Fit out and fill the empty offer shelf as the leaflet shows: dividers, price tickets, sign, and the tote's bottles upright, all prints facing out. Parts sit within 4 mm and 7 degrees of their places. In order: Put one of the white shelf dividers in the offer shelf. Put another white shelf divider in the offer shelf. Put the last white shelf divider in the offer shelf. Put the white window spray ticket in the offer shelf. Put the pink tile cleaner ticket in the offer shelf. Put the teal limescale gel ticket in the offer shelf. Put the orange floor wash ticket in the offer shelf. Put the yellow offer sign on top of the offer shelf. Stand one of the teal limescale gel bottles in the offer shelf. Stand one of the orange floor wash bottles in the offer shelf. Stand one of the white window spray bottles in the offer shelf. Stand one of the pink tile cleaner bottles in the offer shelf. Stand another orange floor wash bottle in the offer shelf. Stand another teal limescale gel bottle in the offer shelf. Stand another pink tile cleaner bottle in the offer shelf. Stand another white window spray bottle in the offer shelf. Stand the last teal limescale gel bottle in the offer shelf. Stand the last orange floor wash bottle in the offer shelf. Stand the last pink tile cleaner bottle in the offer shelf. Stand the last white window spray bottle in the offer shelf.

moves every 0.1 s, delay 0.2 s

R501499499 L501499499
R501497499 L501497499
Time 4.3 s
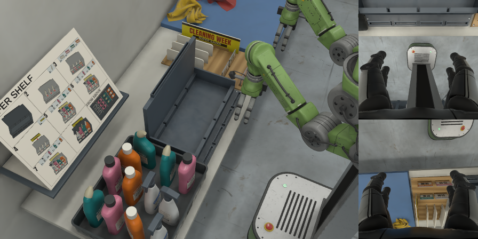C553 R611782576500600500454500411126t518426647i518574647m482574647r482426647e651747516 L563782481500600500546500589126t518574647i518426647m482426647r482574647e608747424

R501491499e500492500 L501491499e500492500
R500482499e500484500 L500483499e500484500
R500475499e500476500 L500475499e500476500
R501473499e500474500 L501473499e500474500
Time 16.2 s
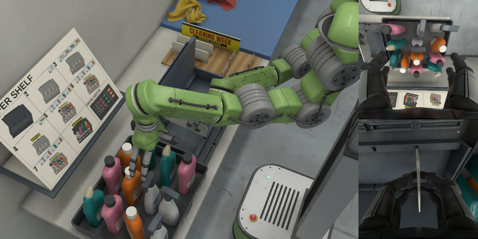C553 R514803475468594516456501410000t518493646i518508647m482508646r482493646e603744499 L478743401500600500457500410126t518574647i518426647m482426647r482574647e549707417

R501507503495499503500
R501509504
R500508503498500500500
R501508501499500498500
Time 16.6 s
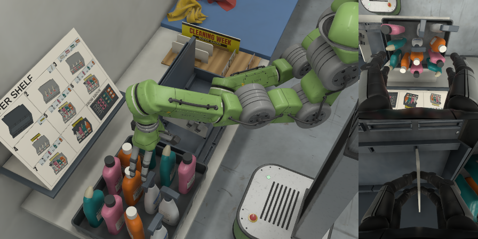C553 R514804475466593512457497410000t518493646i518508647m482508646r482493646e605746501 L478743401500600500457500410126t518574647i518426647m482426647r482574647e549707417

R502507500499500497500
R501507500498499496500
R499508501497500495500
R498509502497500496500
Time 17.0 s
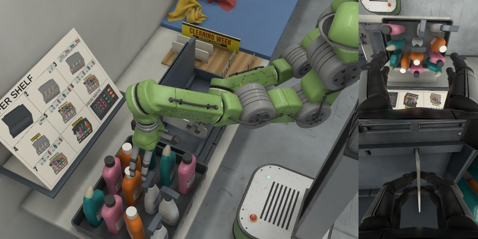C553 R514807476468594510457496410000t518493646i518508647m482508646r482493646e604746501 L478743401500600500457500410126t518574647i518426647m482426647r482574647e549707417

R499510502498500497500
R500510501
R501509501
R501505500
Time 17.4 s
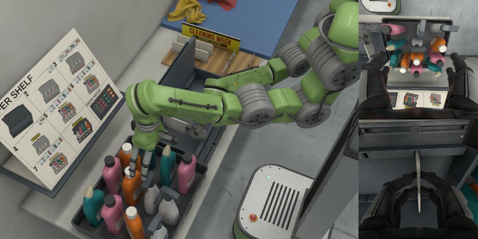C553 R513812476474596507457495410000t518493646i518508647m482508646r482493646e600745501 L478743401500600500457500410126t518574647i518426647m482426647r482574647e549707417

hold
hold
R502499500500500500500t500512495i500481491m500483492r500516492
Rt500504499i500493498m500494498r500506498
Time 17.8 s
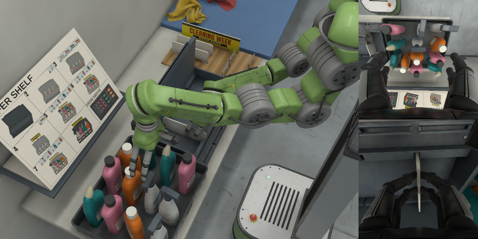C553 R513814476475596507457495410000t518493646i518508646m482508646r482493646e600744501 L478743401500600500457500410126t518574647i518426647m482426647r482574647e549707417

R501498500t500499500i500501500m500501500r500499500
Rt500499500m500501500r500499500
Rt500498499i500502499m500502499r500499499
R501496501t500498499i500502499m500502499r500498499
R501488501t500494500i500506500m500505500r500494500
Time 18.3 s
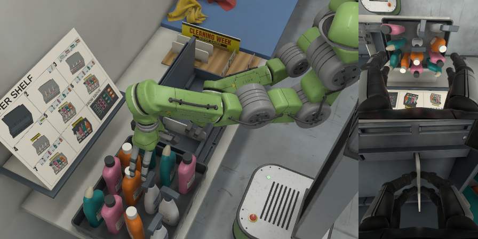C553 R513814476475597507457495410002t518491647i518509647m482510647r482491647e600744501 L478743401500600500457500410126t518574647i518426647m482426647r482574647e549707417

R502479503t500489500i500511500m500511500r500489500
R504470512t500489500i500511500m500511500r500488500
R506465525r500491500
R508467541
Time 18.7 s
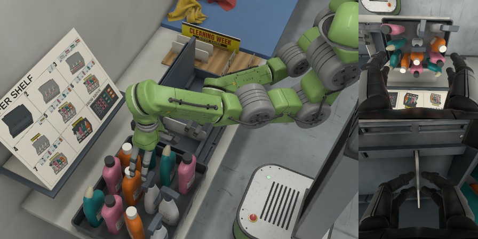C553 R513810476475596507457495410014t518484647i518515647m482515646r482486646e600744501 L478743401500600500457500410126t518574647i518426647m482426647r482574647e549707417

R511474553
R513483560
R514489563
R514494563
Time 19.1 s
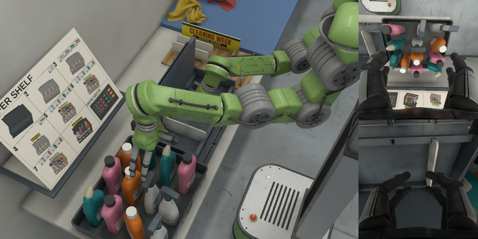C553 R515798488474596506457494410029t518477646i518522646m482523646r482477646e606746508 L478743401500600500457500410126t518574647i518426647m482426647r482574647e549707417

R514497563502500499500
R514499563
R514500563
R514499563
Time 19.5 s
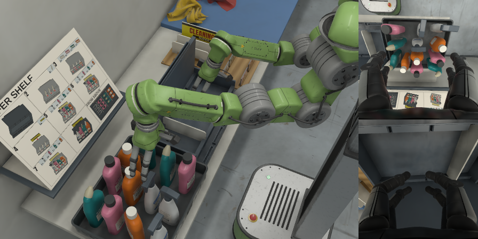C553 R521794516474596507457495410029t518477646i518523646m482523646r482477646e613748516 L478743401500600500457500410126t518574647i518426647m482426647r482574647e549707417

R514498563
R515498563502501499500
R514498563
R509501562502500499500
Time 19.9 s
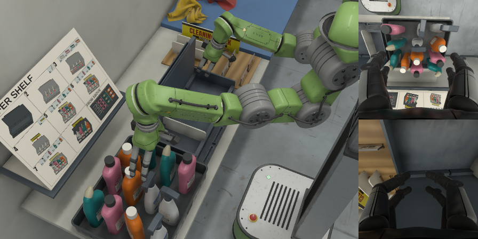C553 R526794541475597507457495410029t518477646i518523646m482523646r482477646e617748522 L478743401500600500457500410126t518574647i518426647m482426647r482574647e549707417

R502505562502500500500
R492511561503500500500
R484515557
R481521549
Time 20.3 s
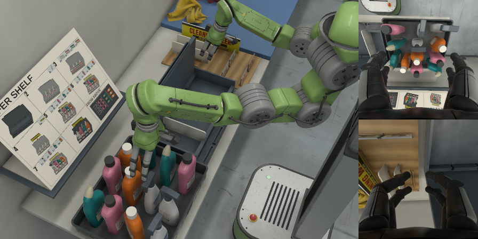C553 R530794567476597509457497410029t518477646i518523646m482523646r482477646e614747529 L478743401500600500457500410126t518574647i518426647m482426647r482574647e549707417

R481524539501501500500
R487523524
R494518512
R499511504
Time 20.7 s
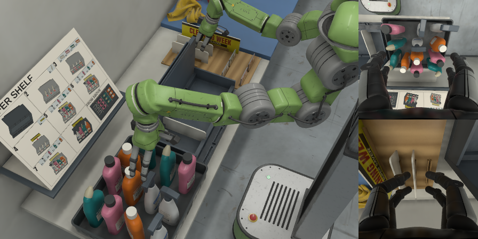C553 R524801586477597510457499410029t518477646i518523646m482523646r482477646e603742540 L478743401500600500457500410126t518574647i518426647m482426647r482574647e549707417

hold
R501499499501500500500
hold
hold
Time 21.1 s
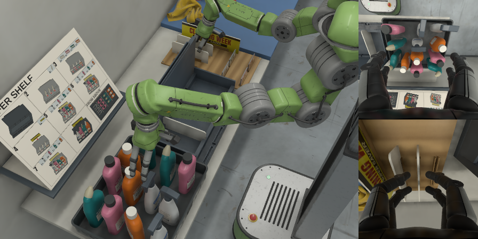C553 R521808591477597511457500410029t518477646i518523646m482523646r482477646e601741543 L478743401500600500457500410126t518574647i518426647m482426647r482574647e549707417

hold
R501500500
R501502500t500505500i500495500m500496500r500504500
R501507500
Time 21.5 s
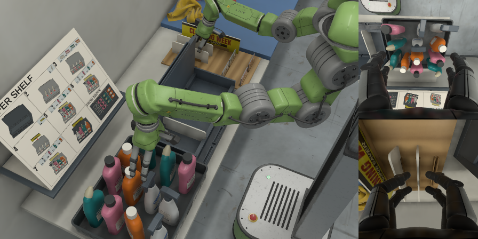C553 R521808591477597511457500410029t518477646i518523646m482523646r482477646e601741542 L478743401500600500457500410126t518574647i518426647m482426647r482574647e549707417

R501512500500500501500
R500518500t500505500i500495500m500496500r500504500
R501519501i500495500r500504500
R500514501t500504500i500495500m500496500r500504500
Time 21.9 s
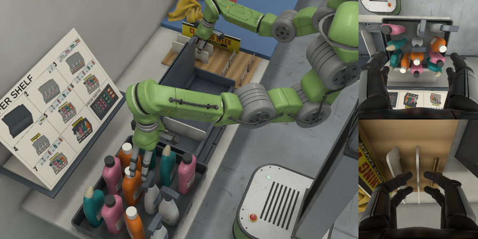C553 R521811591477597511457500410020t518482646i518518646m482520646r482480646e600742542 L478743401500600500457500410126t518574647i518426647m482426647r482574647e549707417

R502509500t500504500i500495500m500496500r500504500
Rt500504500i500495500r500504500
Rt500504500i500495500m500496500r500504500
Rt500504500i500495500m500496500r500504500
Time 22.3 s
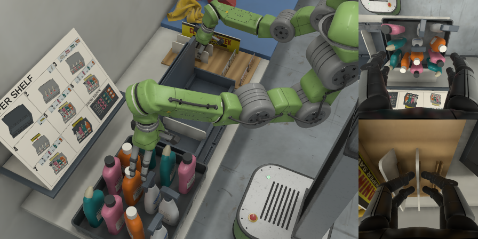C553 R520817591477597511457500410010t518487646i518513647m482516646r482485646e599742543 L478743401500600500457500410126t518574647i518426647m482426647r482574647e549707417

R501499500t500504500i500495500r500504500
Rt500499500i500499500m500496501r500504501
Ri500500499m500496500r500504500
Rm500496500r500505500
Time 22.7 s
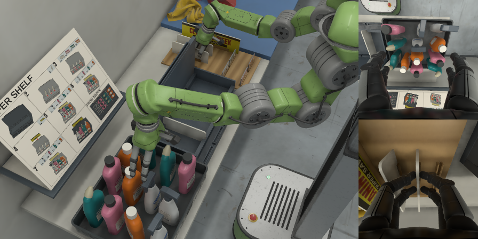C553 R521817591476596511457500410002t518491647i518509647m482512646r482489646e600742543 L478743401500600500457500410126t518574647i518426647m482426647r482574647e549707417

Rr500500499
R501495500t500507497i500489496m500491496r500510495
R501486500t500513495i500481492m500483492r500518491
R506476495t500516492i500476488m500477487r500524487
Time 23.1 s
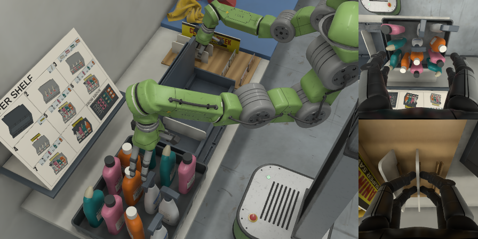C553 R521817591476596511457500410004t518489647i518510647m482509647r482491647e600742543 L478743401500600500457500410126t518574647i518426647m482426647r482574647e549707417

R515470487i500478488
R527470476
R537473465t500514493
R543479457r500522488
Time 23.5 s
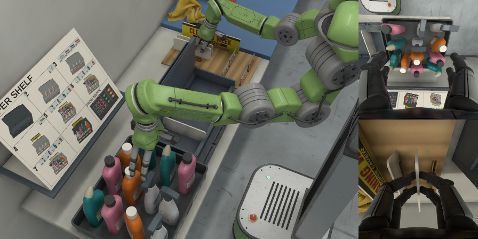C553 R524808588476596512457500410000t518492646i518507646m482508646r482492646e604744540 L478743401500600500457500410126t518574647i518426647m482426647r482574647e549707417

R544484454
R541488451
R536491448
R525493443
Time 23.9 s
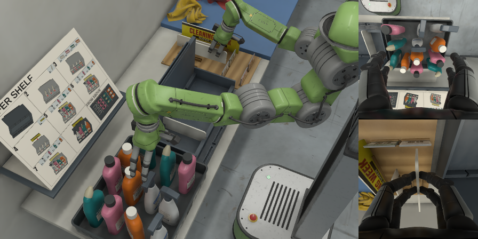C553 R541799570476596512456500410000t518492646i518507646m482508646r482492646e621750528 L478743401500600500457500410126t518574647i518426647m482426647r482574647e549707417

R510495440
R495495439
R483493440
R477491441
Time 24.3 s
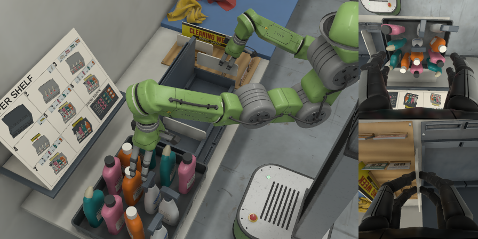C553 R548796547476596512456501410000t518492646i518507646m482508646r482492646e635751519 L478743401500600500457500410126t518574647i518426647m482426647r482574647e549707417

R475490440499500501500
R476493440500500502500
R477500441501499504500
R476509446501499505500e481497488
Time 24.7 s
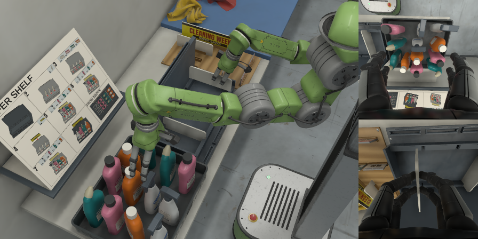C553 R538793522476596513456501410000t518492646i518507646m482508646r482492646e630751517 L478743401500600500457500410126t518574647i518426647m482426647r482574647e549707417

R476518455501500506500e482499488
R479522468501500506500e486500490
R487523482
R494516492500499503500
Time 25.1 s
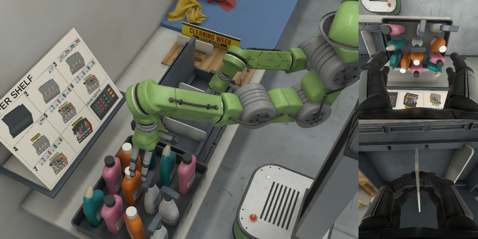C553 R528798502470594516456501410000t518492646i518507646m482508646r482492646e621750513 L478743401500600500457500410126t518574647i518426647m482426647r482574647e549707417

hold
R502502500
Ri500478488m500479489
hold
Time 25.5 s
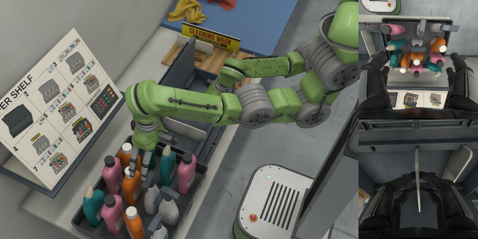C553 R525803499467593516457500410000t518492646i518507646m482508646r482492646e619751511 L478743401500600500457500410126t518574647i518426647m482426647r482574647e549707417

hold
hold
R501500501
hold
hold
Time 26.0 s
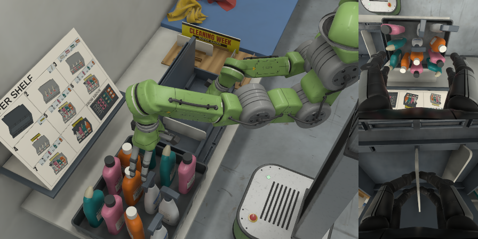C553 R525804499467593516457500410000t518492646i518507646m482508646r482492646e620751511 L478743401500600500457500410126t518574647i518426647m482426647r482574647e549707417

hold
R501501500499501500500
R501503501498502500500
R500506501
R500508501499501499500
